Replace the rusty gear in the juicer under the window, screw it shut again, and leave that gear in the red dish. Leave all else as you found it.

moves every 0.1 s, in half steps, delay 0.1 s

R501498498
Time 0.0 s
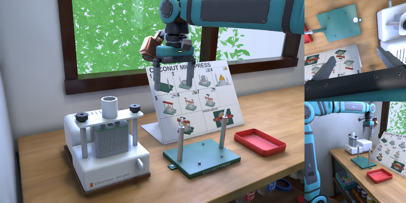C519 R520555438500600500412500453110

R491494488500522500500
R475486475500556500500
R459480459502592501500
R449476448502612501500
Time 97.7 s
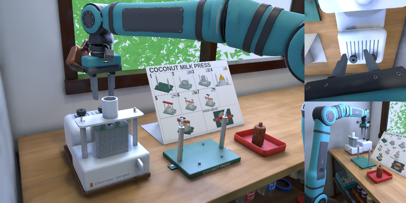C519 R464566439500600499423500437043

R485536556502492501500
R496516528
hold
hold
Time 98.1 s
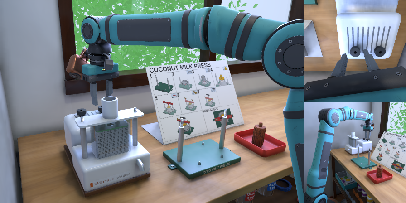C519 R461571446500600500425500434043

hold
hold
R501518498
R502536497
R502544497
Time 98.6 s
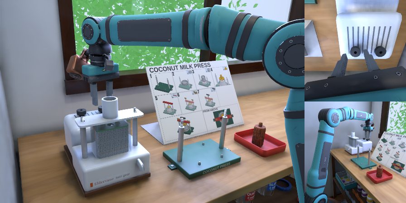C519 R461574446500600500425500434043

R504534497
R503518499
R503506499500500500460
R503500499500500500460
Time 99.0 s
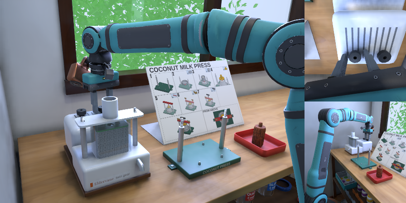C519 R461579446500600500425500434043

R503498499500500500460
R503496499500500500490
R503496499500500500490
R503496499500500500490
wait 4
R503456499502498501500
R505416496502490501500
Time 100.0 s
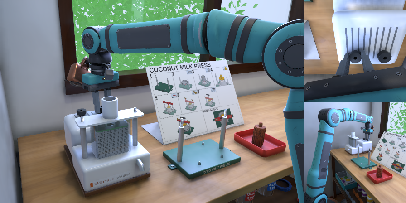C519 R461578446500600500425500434029

R516380484500462500500
R528378470500430500500
R540408458500398500500
R544444449500378500500
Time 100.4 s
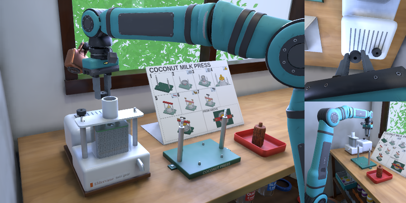C519 R464561443500600500443500418029

R548480447498368499500
R549496445498362499500
R549502445498362499500
R549502445498362499500
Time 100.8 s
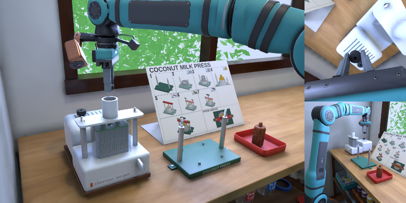C519 R471557434500600500515500401029

R550500443500362500500
R549502445500362500500
R550502443500360500500
R549502445498362499500
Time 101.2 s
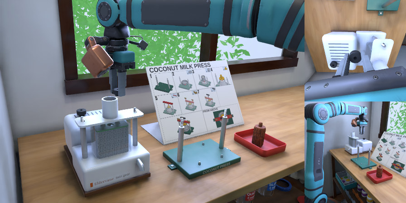C519 R480558424499600500586501450029

R549502445499362497500
R549502445499364497500
R545502448501372498500
R539500455500390500500
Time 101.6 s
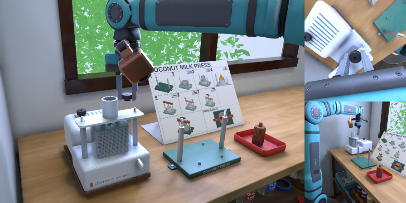C519 R487559416500600500599500516029

R527498472500426500500
R515498485
hold
hold
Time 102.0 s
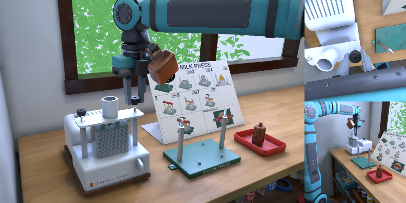C519 R491559412500600500584500555029

hold
R503504499
R503510499
R503516499
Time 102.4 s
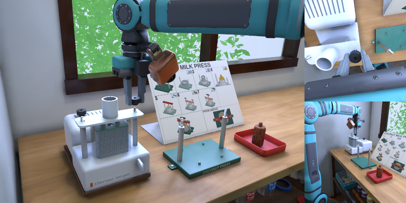C519 R491560412500600500584500555029

R503518499
R503518499
R503518499
hold
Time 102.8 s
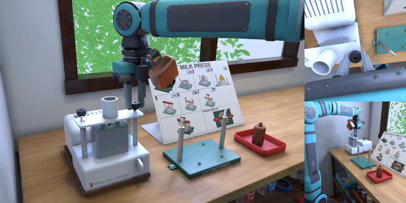C519 R491563412500600500584500555029

hold
R503500499
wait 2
R503500499500546500500
R503500499500592500500
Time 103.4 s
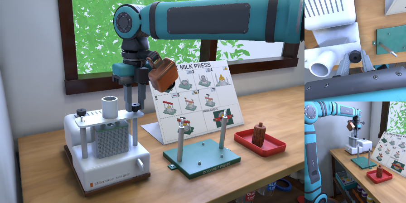C519 R491564412500600500586500552029

R503500499500632500500
R503500499500642500500
R503500499500646500500
R503500499500646500500
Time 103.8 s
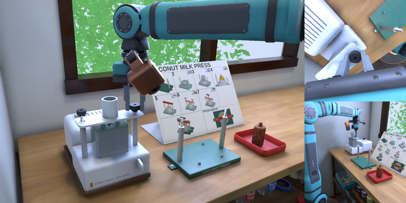C519 R491564412500600500597500478029

R504500500500646500500
R504500500500646500500
R504500500500646500500
R504500500502648501500
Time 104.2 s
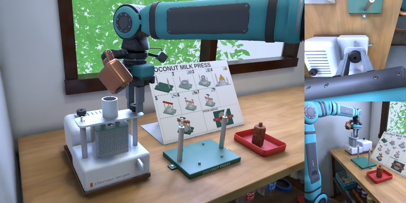C519 R491564412500600500549500413029

R504500500502648501500
R504500500500646500500
R504500500500646500500
R504500500500646500500
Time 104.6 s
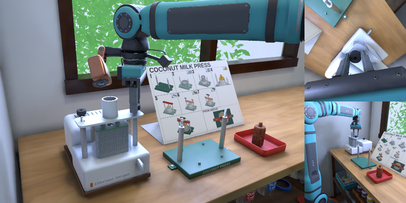C519 R491564412500600500459500409029

R503500499500646500500
R503500499500646500500
R503500499500646500500
R503500499500648500500
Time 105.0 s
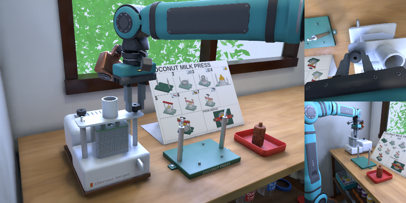C519 R491564412500600500409500460029

R503500499500648500500
R503500499500646500500
R503500499500646500500
R503500499500646500500
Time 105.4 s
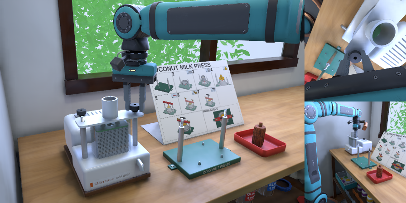C519 R491564412500600500409500541029

R503500499500646500500
R503500499500646500500
R503500499500646500500
R503500499500640500500
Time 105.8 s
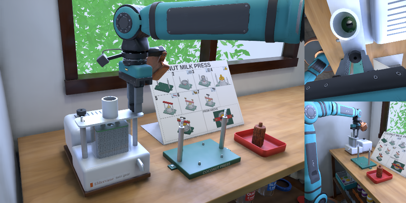C519 R491564412500600500469500595029

R503500499500600500500
R503500499500556500500
hold
hold
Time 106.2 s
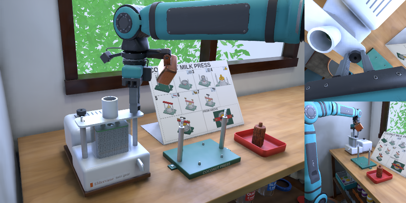C519 R491564412500600500512500599029

hold
hold
R503498499500454500510
R503498499500408500500
R503496499500368500500
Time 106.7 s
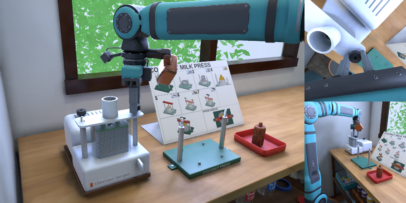C519 R491564412500600500502500600039

R503496499502356501500
R503496499502354501500
R503498499502354501500
R503498499500356500500
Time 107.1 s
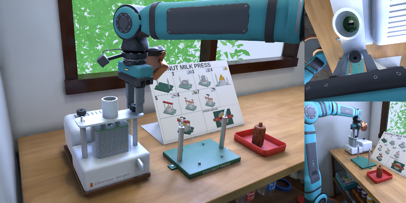C519 R491564412500600500422500562039

R503498499500356500500
R503496499500356500500
R503496499500354500500
R503496499500354500500
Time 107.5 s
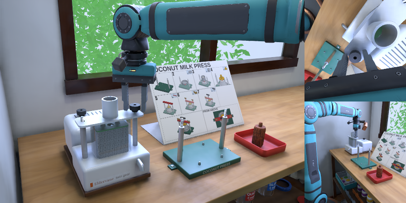C519 R491564412500600500400500495039

R503498499500354500500
R503498499500356500500
R503498499499356502500
R503498499499356502500
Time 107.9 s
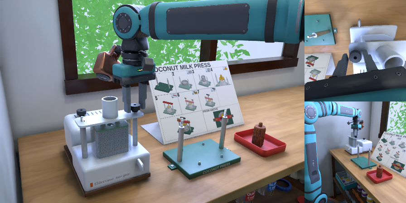C519 R491564412500600500437501422039

R503498499500356500500
R503498499500354500500
R503498499500354500500
R503498499498354499500
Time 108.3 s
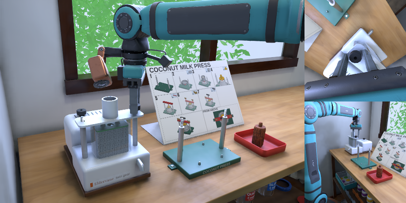C519 R491564412500600500515500401039

R503496499500356500500
R503496499500356500500
R503496499500356500500
R503498499501356498500
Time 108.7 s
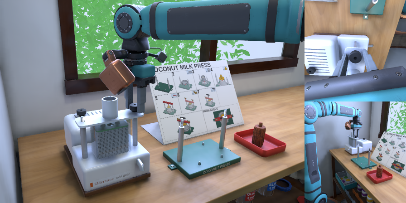C519 R491564412499600500583501445039

R501498498501354498500
R501498498501354498500
R503498499500362500500
R503498499500402500500
